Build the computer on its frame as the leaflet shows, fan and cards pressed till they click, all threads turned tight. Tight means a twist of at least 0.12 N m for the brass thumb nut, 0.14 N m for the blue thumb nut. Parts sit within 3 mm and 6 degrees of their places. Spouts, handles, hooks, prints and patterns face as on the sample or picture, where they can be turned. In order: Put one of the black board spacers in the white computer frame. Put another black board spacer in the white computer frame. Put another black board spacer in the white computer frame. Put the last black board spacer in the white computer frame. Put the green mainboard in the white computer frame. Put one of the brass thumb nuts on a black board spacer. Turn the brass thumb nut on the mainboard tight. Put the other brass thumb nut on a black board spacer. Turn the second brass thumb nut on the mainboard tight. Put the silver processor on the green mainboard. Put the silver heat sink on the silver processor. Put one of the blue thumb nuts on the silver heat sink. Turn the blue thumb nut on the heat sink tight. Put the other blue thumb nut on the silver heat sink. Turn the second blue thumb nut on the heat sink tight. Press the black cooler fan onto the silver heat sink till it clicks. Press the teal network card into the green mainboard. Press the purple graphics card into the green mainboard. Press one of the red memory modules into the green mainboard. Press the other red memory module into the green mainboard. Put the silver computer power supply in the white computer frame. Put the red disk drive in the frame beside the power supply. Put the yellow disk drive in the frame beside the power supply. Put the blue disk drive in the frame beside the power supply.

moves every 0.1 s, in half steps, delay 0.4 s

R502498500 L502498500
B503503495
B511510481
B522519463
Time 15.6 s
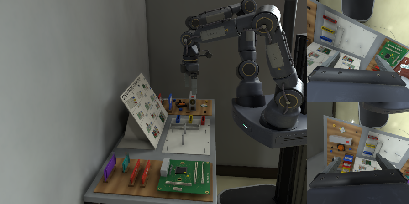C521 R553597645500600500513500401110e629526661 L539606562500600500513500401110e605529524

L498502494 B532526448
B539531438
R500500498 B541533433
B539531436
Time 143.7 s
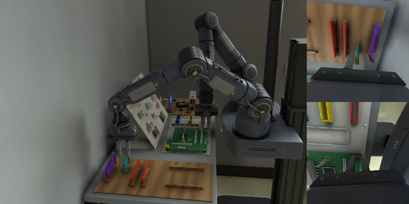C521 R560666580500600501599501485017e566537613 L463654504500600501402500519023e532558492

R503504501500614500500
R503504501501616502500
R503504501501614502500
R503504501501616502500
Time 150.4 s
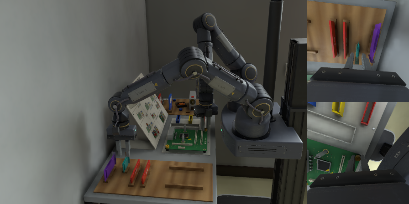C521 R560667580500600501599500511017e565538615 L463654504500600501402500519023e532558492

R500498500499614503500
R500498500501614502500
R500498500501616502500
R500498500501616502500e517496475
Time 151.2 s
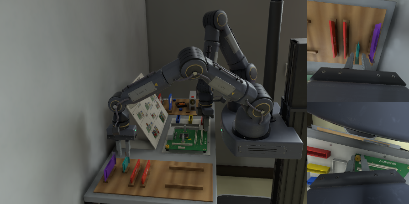C521 R560667580501600501501501400017e574534599 L463654504500600501402500519023e532558492

R501498502501614502500
R501498502500612500500
R501498502501598502500
R501498502501574502510
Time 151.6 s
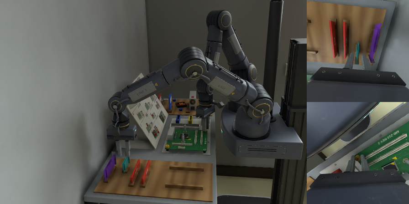C521 R560667580501600500427501431017e578533594 L463654504500600501402500519023e532559492

R501498502500544500506
hold
hold
hold
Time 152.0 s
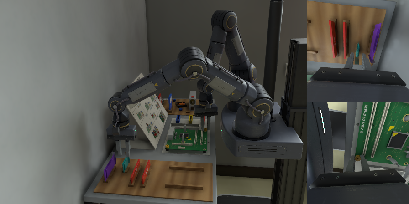C521 R560667580500600500400500503017e582533587 L463654504500600501402500519023e532559492

hold
hold
hold
hold
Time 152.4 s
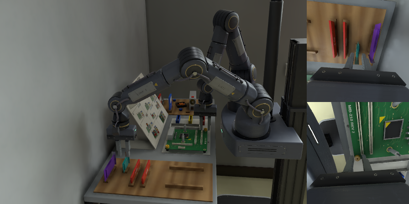C521 R560666580500600500403501522023e583533586 L463654504500600501402500519023e532559492

R503498501500470500500
R504498501500440500500
R503500501500412500500
R503500501500396500500
R502498499500388500500
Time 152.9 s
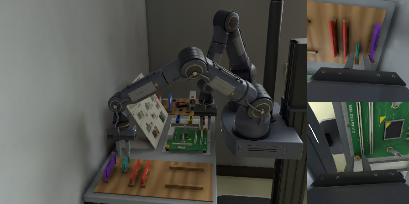C521 R560666580501600500402501520023e583533586 L463654504500600501402500519023e532559492

R504498499500384500500
R503500501500386500500
R503500503499386498500
R503498503499384498500
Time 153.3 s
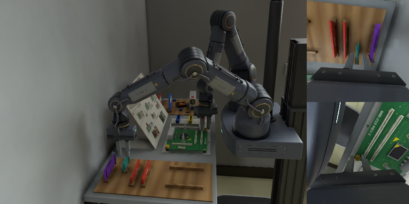C521 R560666580501600500410501455023e581533590 L463654504500600501402500519023e532559492

R503498501500384500500
R503498501500386500500e473506539
R503500501500384500500
R501500502500386500500
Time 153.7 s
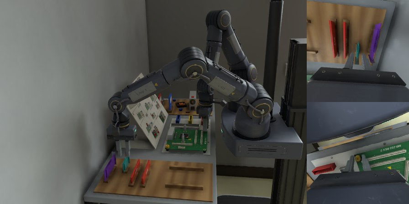C521 R560666580501600501472501404023e577533596 L463654504500600501402500519023e532559492

R503500501500386500500
R503498503499384498500
R503498503499386498500
R501498502500384500500
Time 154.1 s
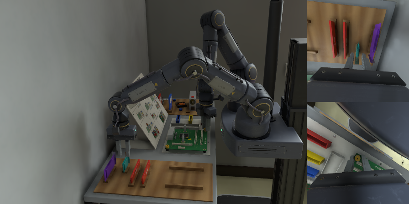C521 R560666580500600501552501415023e572534604 L463654504500600501402500519023e532558492

R501500502500384500500
R501500502500384500500
R503500501500386500500
R502498499500384500500
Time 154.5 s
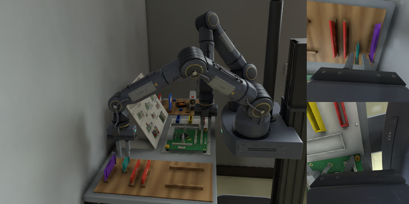C521 R560666580500600501598500480023e567537612 L463654504500600501402500519023e532558492

R502498499500386500500
R501500502500384500500
R503500501500386500500
R503500501499384498500
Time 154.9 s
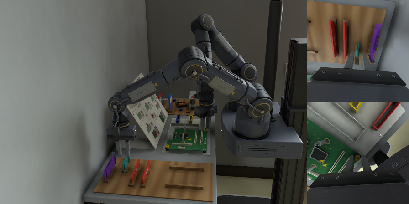C521 R560666580500600501580500560023e562540619 L463654504500600501402500519023e532558492

R503498501499388498500
R503498501500402500500
R502498499500422500494
R502500499500456500500
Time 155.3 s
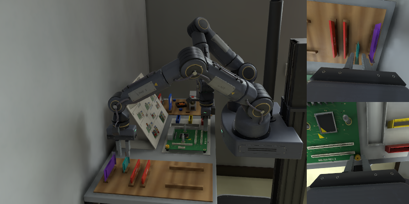C521 R560666580499600501510500599023e558544626 L463654504500600501402500519023e532558492

R501500502500482500500
R503500501500498500494
R503500501500506500500
R503500501498530501500
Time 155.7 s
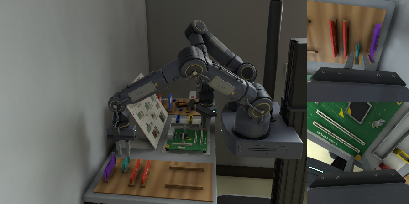C521 R560666580500600500449500586023e556548631 L463654504500600501402500519023e532558492

R503500501498560501494
R503500501500588500500
R503500501500606500500
R503500501501614502500
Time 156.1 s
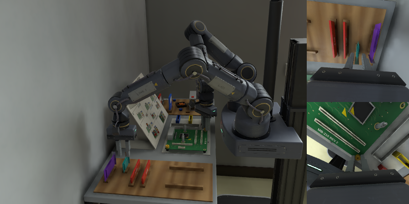C521 R560666580500600500448500586017e555549631 L463654504500600501402500519023e532558492

R503500501501616502500
R503500501500616500500
R503500501500616500500
R503500503500618500500
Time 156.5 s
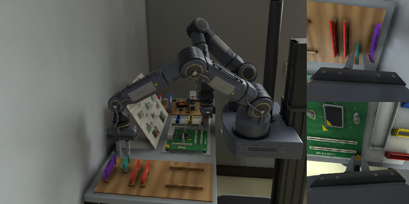C521 R560666580499600500511500599016e558545628 L463654504500600501402500519023e532558492

R503500503500614500500
R503500503500616500500
R503500503502616499500
R503500503502618499500
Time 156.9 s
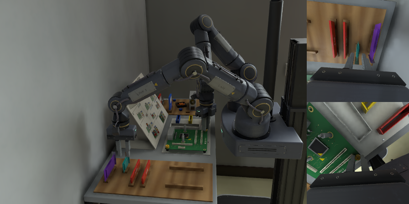C521 R560666580499600500581500559016e562541621 L463654504500600501402500519023e532558492

R505498503500618500500
R505498503500618500504
R505498503500614500500
R505498503502616499500
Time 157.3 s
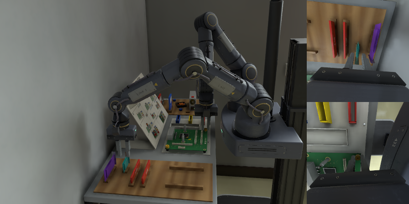C521 R560666580500600501598500481016e566537614 L463654504500600501402500519023e532558492

R507498502502614499500
R507498502500616500500
R507498502500614500500
R507498502500614500500
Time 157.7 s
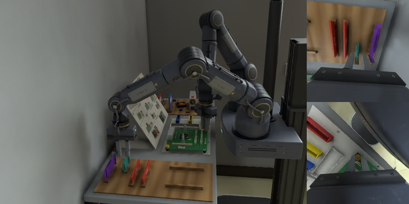C521 R560666580500600501551500414016e571534606 L463654504500600501402500519023e532558492

R506498500500614500500
R506498500500614500500e516500478
R506498500500614500500
R506498500498616501500
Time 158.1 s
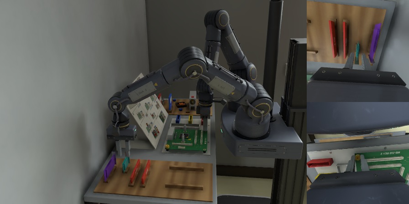C521 R560666580500600501470501405016e576533598 L463654504500600501402500519023e532558492

R506498498498614501500
R504498499500598500500
R504498499500578500510
R504498499498542501507
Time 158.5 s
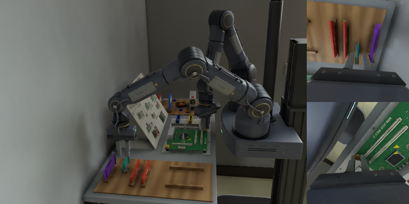C521 R560666580500600501410500456016e580533593 L463654504500600501402500519023e532558492

R504498499498514501500
hold
hold
hold
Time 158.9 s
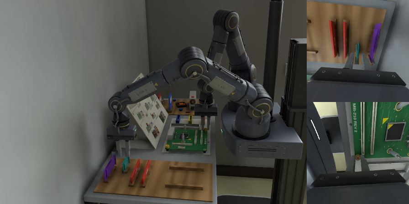C521 R560666580500600500402500520016e583533587 L463654504500600501402500519023e532558492

hold
hold
R503500501500472500500
R503500501500440500500
R501498502499412498500
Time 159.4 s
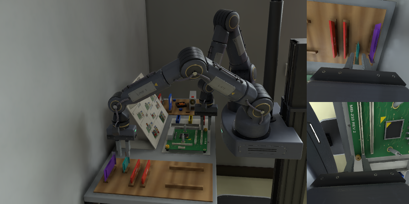C521 R560666580500600500402500522023e584533586 L463654504500600501402500519023e532559492

R501498502499396498500
R501500502500388500500
R503500501500384500500
R503498501500384500500
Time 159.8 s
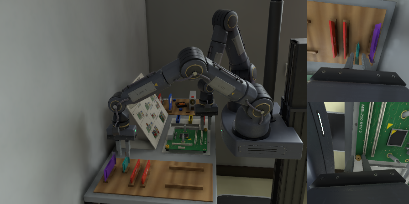C521 R560666580500600500400500493023e583533588 L463654504500600501402500519023e532559492

R501498502500386500500
R501500502500384500500
R501500502500384500500
R501498502500388500500e474508541
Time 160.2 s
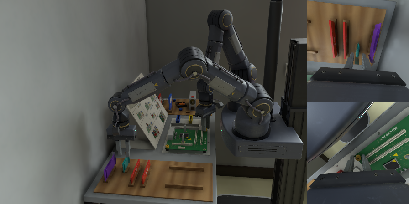C521 R560666580501600500436501423023e578533594 L463654504500600501402500519023e532558492

R503498501500386500500
R503500501500386500500
R503500501500386500500
R503500501500382500500
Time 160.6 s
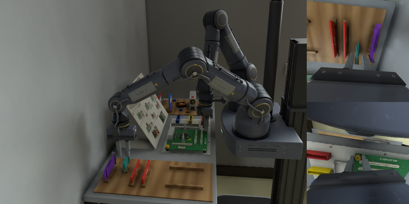C521 R560666580500600501514501401023e574533601 L463654504500600501402500519023e532558492

R501500502500386500500
R503500501502386499500
R502498499502386499500
R502498499499386498500
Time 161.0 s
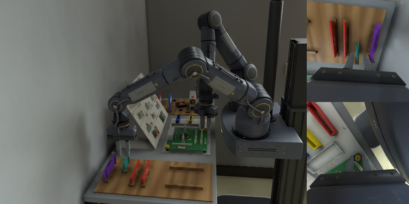C521 R560666580500600501582501443023e569535609 L463654504500600501402500519023e532558492

R501500502499384498500
R501500502500386500500
R503500501500384500500
R504500501500386500500
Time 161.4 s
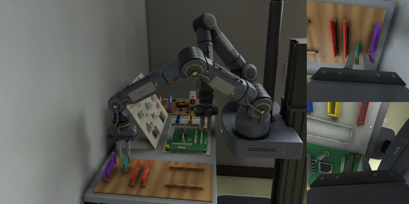C521 R560666580500600501597500523023e564538616 L463654504500600501402500519023e532558492

R503500501500384500500
R503498501500386500500
R503498501499390498500
R502500499499402498500
